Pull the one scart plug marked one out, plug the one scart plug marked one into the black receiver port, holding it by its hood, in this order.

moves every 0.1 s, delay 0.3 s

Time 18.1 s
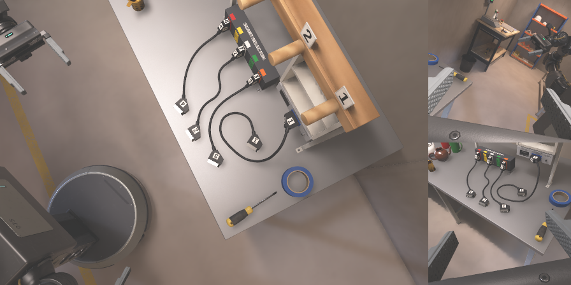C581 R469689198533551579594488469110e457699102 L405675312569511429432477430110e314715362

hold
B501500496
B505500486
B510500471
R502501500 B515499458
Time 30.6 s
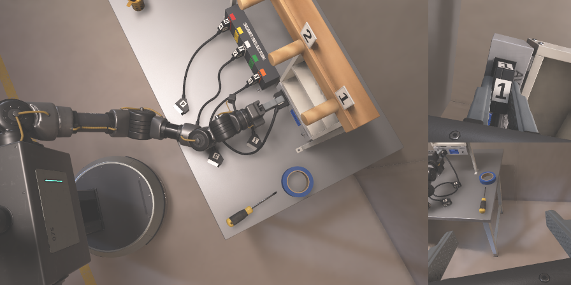C581 R467688148570551551564488424110e406699073 L560748323589500546500400500019e440767305

hold
L499500499
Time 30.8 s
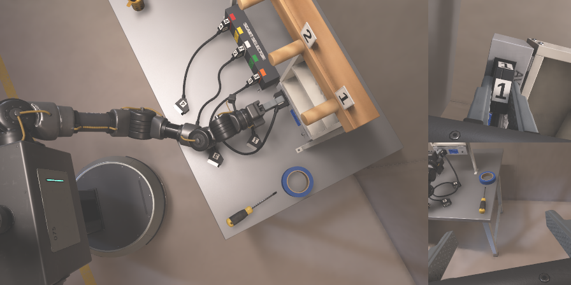C581 R467689148570551550564488424110e406699073 L560748323589500546500400500019e439768305

L500500499500500500515
hold
L500500500
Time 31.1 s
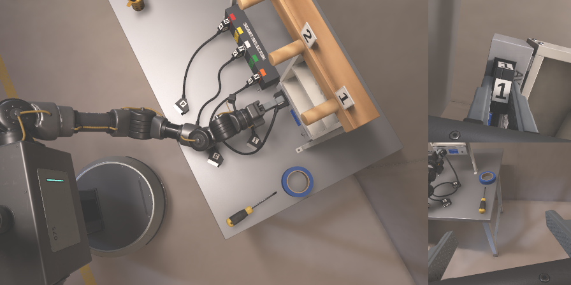C581 R467689148570551550564488424110e406699073 L560748323589500546500400500019e439768305

hold
L499500500500500500503
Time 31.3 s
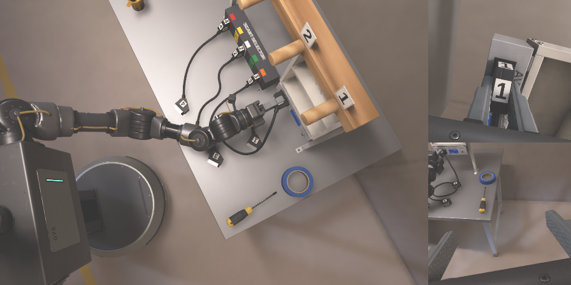C581 R467689148570551551564488424110e406699073 L560748323589500546500400500023e439768305

L492500496
L485500493
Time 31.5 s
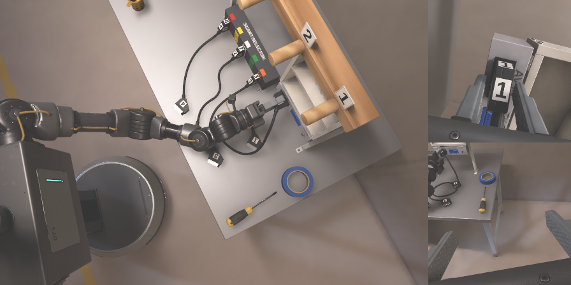C581 R467689148570551551564488424110e406699073 L560748323589500546500400500034e439768305

L480500491
L478499490500500500505
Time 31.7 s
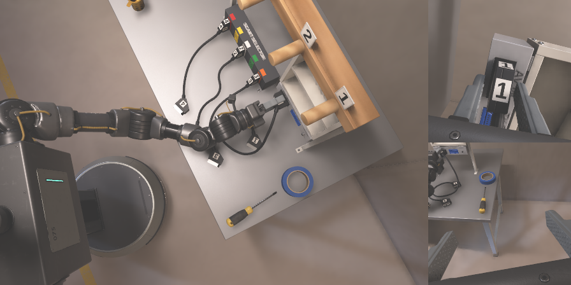C581 R467689148570551551564488424110e406699073 L560748323589500546500400500037e439768305

L472500486
L468500484
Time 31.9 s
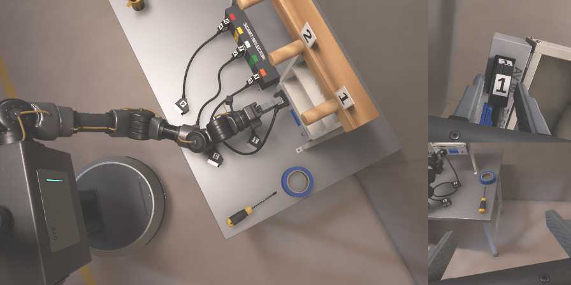C581 R467689148570551551564488424110e406699073 L555748321589500546500400500037e436772305

L464500483
L465500483
